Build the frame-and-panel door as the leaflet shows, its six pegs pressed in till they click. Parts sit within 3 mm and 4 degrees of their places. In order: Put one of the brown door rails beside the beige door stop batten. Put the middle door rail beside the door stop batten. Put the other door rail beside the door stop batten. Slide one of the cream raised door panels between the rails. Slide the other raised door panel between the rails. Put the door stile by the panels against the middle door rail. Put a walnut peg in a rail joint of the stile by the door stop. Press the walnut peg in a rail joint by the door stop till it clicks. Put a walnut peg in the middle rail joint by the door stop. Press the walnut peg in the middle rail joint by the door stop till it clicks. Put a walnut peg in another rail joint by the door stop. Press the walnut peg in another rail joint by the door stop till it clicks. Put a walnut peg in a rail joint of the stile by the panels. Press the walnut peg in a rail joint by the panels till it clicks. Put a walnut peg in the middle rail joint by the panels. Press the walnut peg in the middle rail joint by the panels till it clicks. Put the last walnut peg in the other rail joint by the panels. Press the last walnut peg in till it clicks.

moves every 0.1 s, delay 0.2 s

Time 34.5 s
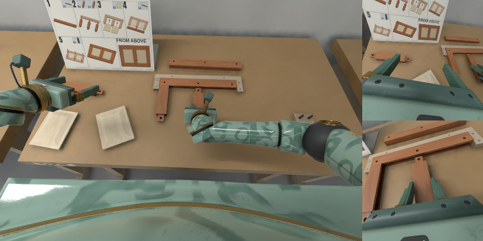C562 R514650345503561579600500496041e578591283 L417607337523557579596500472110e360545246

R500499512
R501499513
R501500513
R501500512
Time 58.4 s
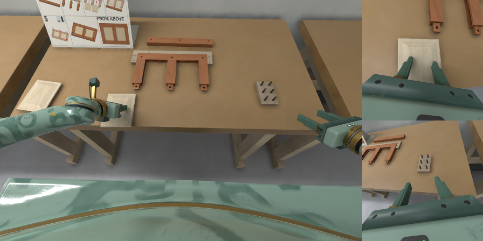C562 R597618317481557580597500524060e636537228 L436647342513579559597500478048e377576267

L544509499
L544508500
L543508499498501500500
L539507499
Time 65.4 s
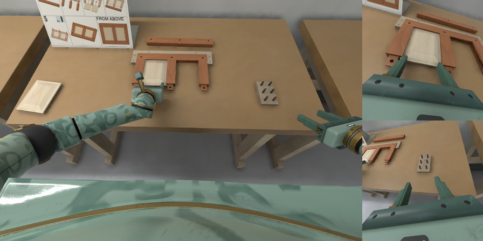C562 R597618316481557580597500524060e635537227 L465645370501550587600500499076e410593281

L477479497497498500500
L462488495496496500500
L449493493495495500500
L443498492494495499500
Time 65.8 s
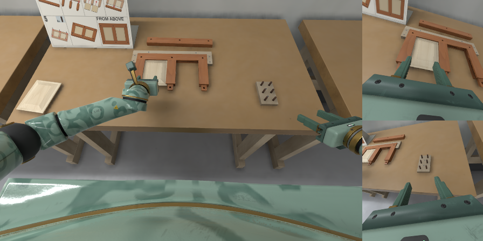C562 R597618316481557580597500524060e635537227 L458634369499552585600500501056e400588279

L442500492494495499500
L442501492494495500500
L443501492494495500500
L443501492494495500500
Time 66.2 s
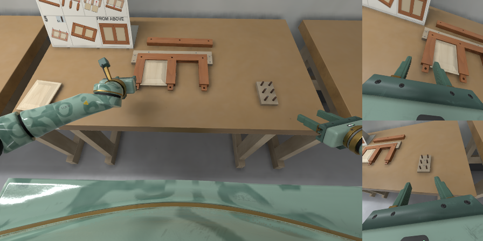C562 R597618317481557580597500524060e635537227 L435633366494559581600499508056e385580273

L441501492494495499500
L442501492494495499500
L442500492494494499500
L443500492494494499500
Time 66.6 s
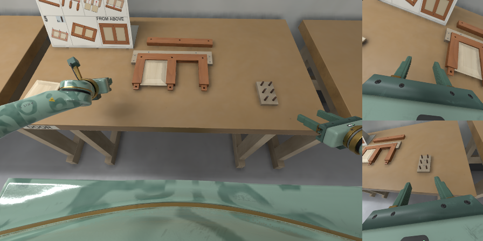C562 R597618317481557580597500524060e635537227 L411634362489566575599500515056e374571267

L442501492494495499500
L442501492494495499500
L442501491494495499500
L443501491494495499500
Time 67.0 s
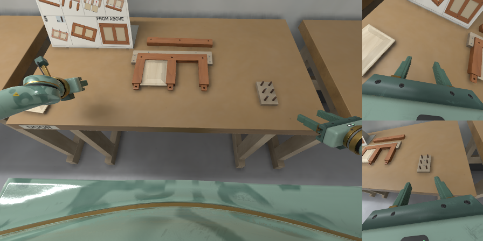C562 R597618317481557580597500524060e635537227 L387634359485572568597499522056e368562262

L443500492495495499500
L444500492495495499500
L446500492495495499500
L459500494495496499500
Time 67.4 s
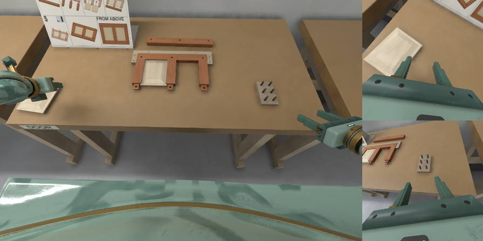C562 R597618317481557580597500524060e635537227 L363634355482577561596500529056e365556259

L476500496497498499500
L489500498
L495500499
hold
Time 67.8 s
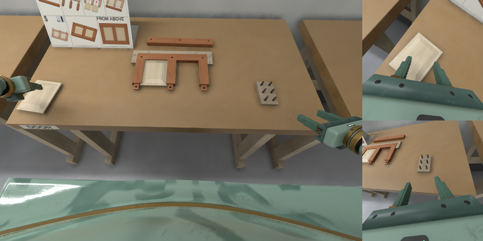C562 R597618316481557580597500524060e635537227 L348635353480581556594500534056e365555259

L500500500
hold
hold
L497507506500499500500
L493515512
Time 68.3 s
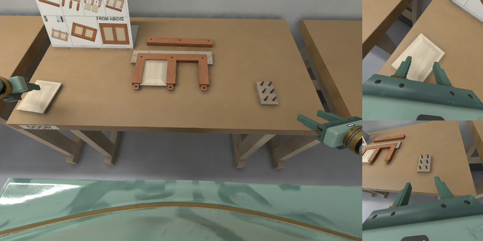C562 R597618317481557580597500524060e635537227 L347635353480581556594500534056e365555259

L492519514
L492519513
L495517508500499500500
L497515504
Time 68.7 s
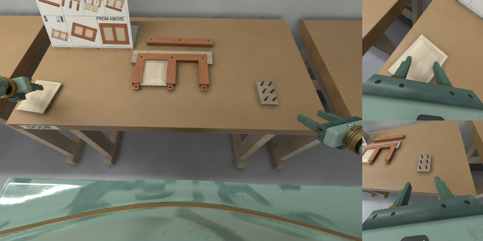C562 R597618316481557580597500524060e635537227 L344642358480581555594500534056e370561266

L499515501
L502515500
L517512496
L534512492498499500500
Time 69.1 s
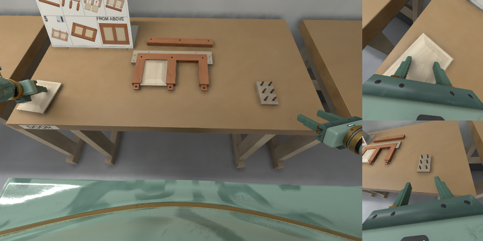C562 R597618317481557580597500524060e635537228 L343646360479580556593500536055e373565270

L546512490
L550512490498499499500
L550512489498499499500e500504497
L548512490
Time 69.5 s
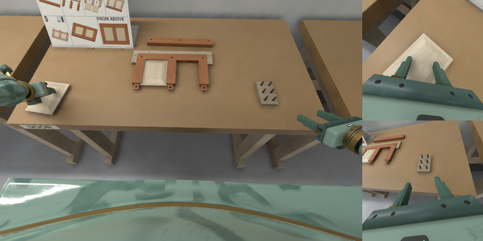C562 R597618317481557580597500524060e635537228 L358646357477579556593500538055e370564266

L547512490497500499500
L548511489497499499500
L549511489
L549511490498500499500
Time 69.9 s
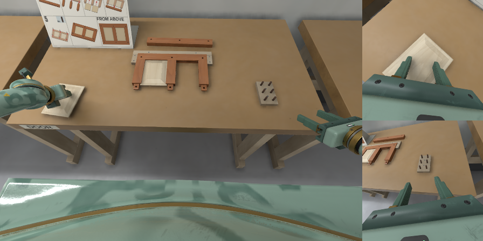C562 R597618317481557580597500524060e635537228 L376647354475579556592500540055e370566265

L548511489497499499500
L548511489497499498500
L548511489
L548511489497500499500
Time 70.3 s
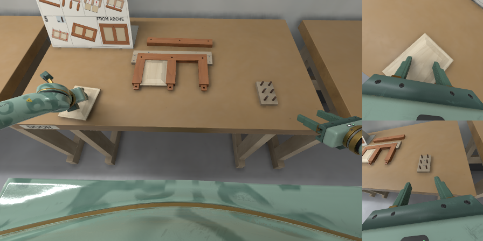C562 R597618317481557580597500524060e635537228 L394647351474579555591500542055e373570266

L548511489497499499500
L548511489497499498500
L548511488497499498500
L547511488497499499500
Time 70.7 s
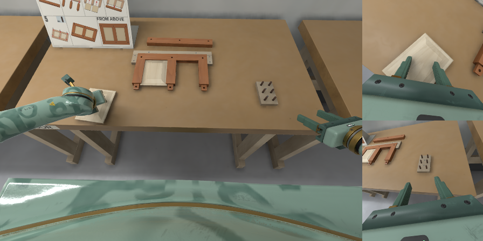C562 R597618317481557580597500524060e635537228 L412647347473579555590500544055e379577269

L548511488
L547511489497499498500
L545511489497499498500
L541511490
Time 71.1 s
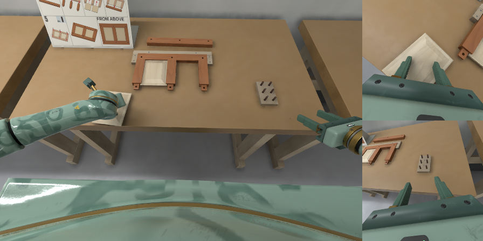C562 R597618317481557580597500524060e635537228 L429647344472579554589500546055e389585273

L529511492
L517511494
hold
L505511496
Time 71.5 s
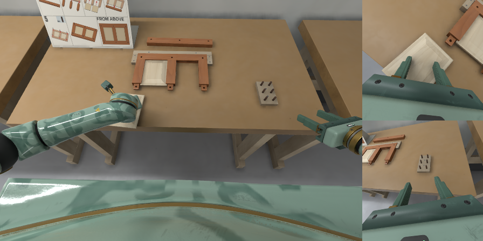C562 R597618317481557580597500524060e635537228 L441647342471579554588500547055e396589275

hold
hold
L520510495497499498500
L535510495497497498500
L543509496497497499500
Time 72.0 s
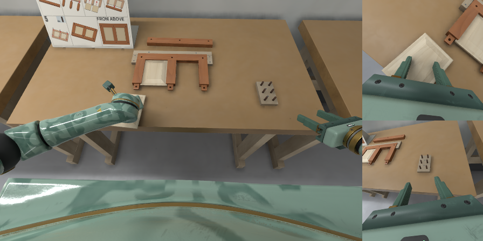C562 R598618317481557580597500524060e636537228 L443647342471579554588500548055e398590275

L543509497498497499500
L542508497498497499500e537511508
L541508496498497498500
L536507497
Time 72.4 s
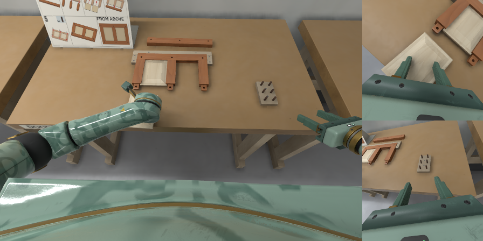C562 R597618317481557580597500524060e635537228 L459647341468579552585500552055e414596279

L528507497498499499500
L518507498498499499500
L510507498
hold
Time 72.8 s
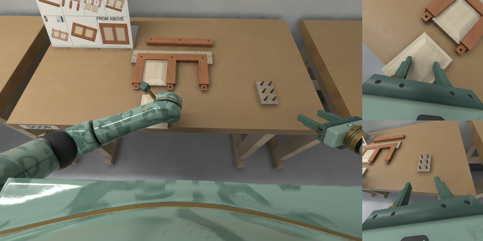C562 R597618317481557580597500524060e635537227 L470647341467580551584500555055e424598280

hold
hold
L518507499
L534507499
L542507500
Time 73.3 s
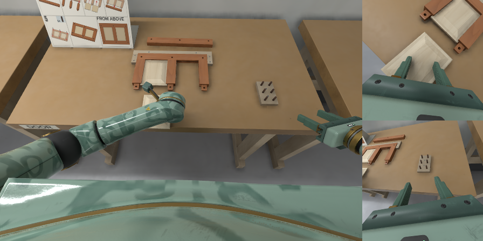C562 R598618317481557580597500524060e636537228 L471647341467580550584500555055e427598281

L542507500
L542507500
L541507500
L538507499
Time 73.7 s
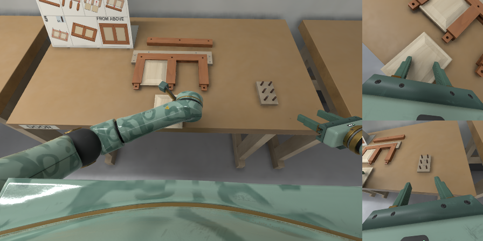C562 R597618317481557580597500524060e635537228 L487647341467580550584500555055e443597282

L533507499
L522507500
L512505499
L505495498499501499500
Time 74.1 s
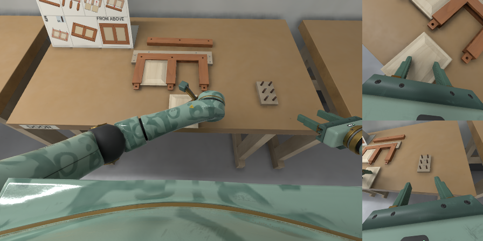C562 R597618317481557580597500524060e635537228 L502647342467580550584500555055e456594283

L502485496500502500521e494501501
L499483491504507502500
L498490483508512504500
L497497479510515505500
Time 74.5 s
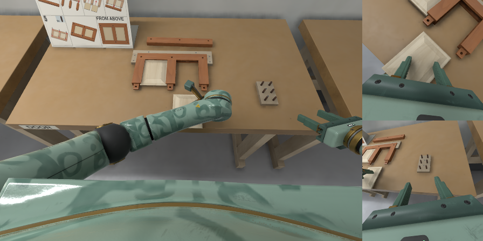C562 R597618316481557580597500524060e635537227 L503643340468580551585500553076e454595282

L498499479510515504500
L498501479510515504500
L498501479510515503500
L498501478510515503500
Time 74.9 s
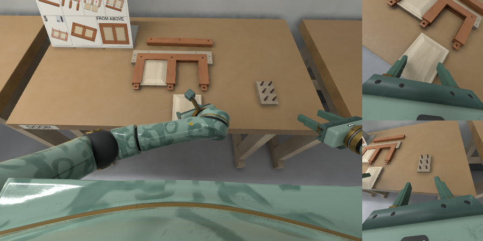C562 R597618316481557580597500524060e635537227 L503641332476570567594500534076e444599279

L498501478510515502500
L498501478510514502500
L498503480510514501500
L498513485508510500500
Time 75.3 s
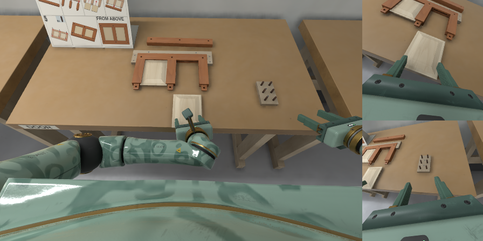C562 R597618316481557580597500524060e635537227 L502642323490558581599500512076e435600278

L499522491504506500500
L500519496502503500500
L500509498
L500503499e501498503
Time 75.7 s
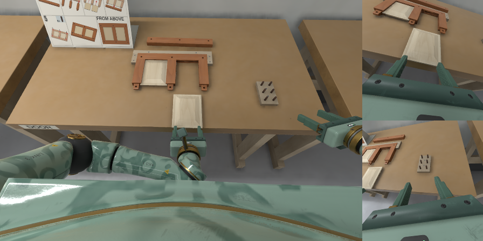C562 R597618316481557580597500524060e635537227 L502648317501550586600500499076e433600278

hold
hold
hold
L500501506
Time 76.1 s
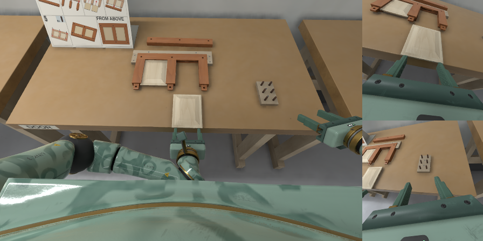C562 R597618316481557580597500524060e635537227 L502649317501550587600500499076e433600279

L500501512
L500501515
L500500515
L500500516
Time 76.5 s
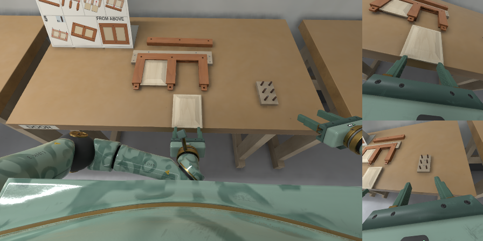C562 R597618316481557580597500524060e635537227 L502650320501550587600500499076e434599280

L500500519
L500500520
L500501518
L500501512
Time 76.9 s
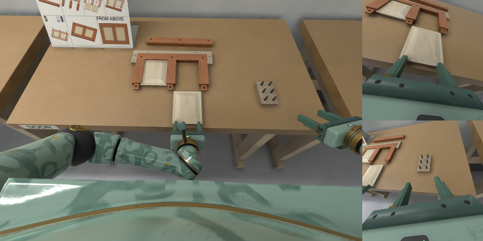C562 R597618317481557580597500524060e635537227 L502649327501550587600500499076e434596284

hold
hold
hold
L500500502500499500500
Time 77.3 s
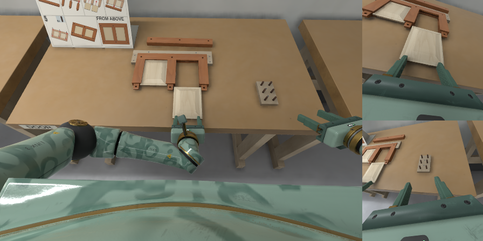C562 R597618316481557580597500524060e635537227 L502649331501550587600500499076e435595285

L501500504
L501500506500499500500
L500500508
L499501509
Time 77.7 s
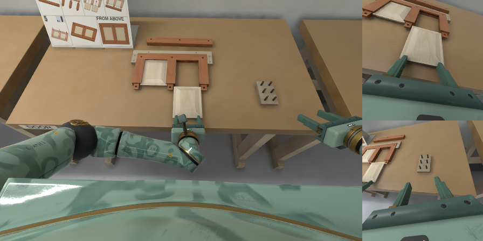C562 R597618317481557580597500524060e635537227 L502649332500550587600500500076e435595285

L499501510
hold
hold
hold
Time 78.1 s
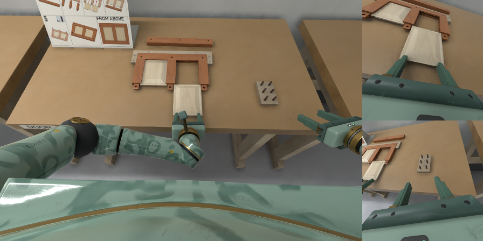C562 R597618317481557580597500524060e635537227 L502649335500550587600500500076e436594287

hold
L500501510
L499501519
L499501524e504488512
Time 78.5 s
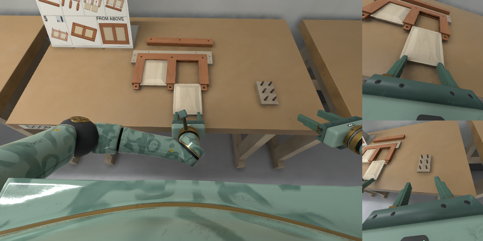C562 R597618317481557580597500524060e635537227 L502649336500550587600500500076e436594287

L499501524499501500500
L500500525
L500500524
L500499524500501500500
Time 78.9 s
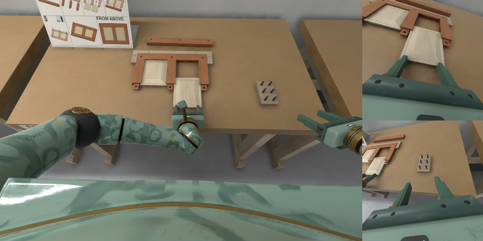C562 R597618316481557580597500524060e635537227 L502650346500550586600500500076e438589291

L500499524
L500499527
L500500529
L500500529
